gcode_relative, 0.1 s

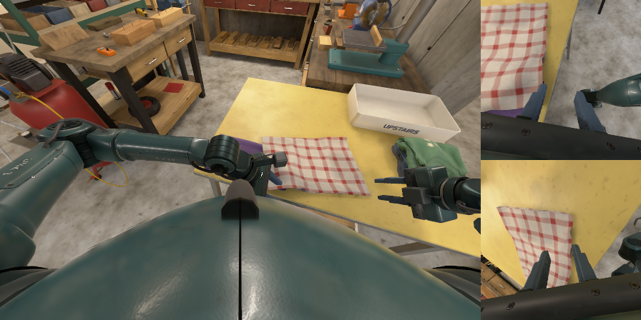R 298 -391 914, 50 17 -85, -84 -14 -52, 36. L 294 -97 908, -2 -63 -77, -95 24 -17, 45. Base. Head 0 54. Camera 102 0 1324, 58 0 -81, 0 -100 0

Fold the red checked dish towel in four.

T1 G91 G1 X10.8 Y-1.7 Z0.0 A-2.1 B-0.1 C2.8 S35.6
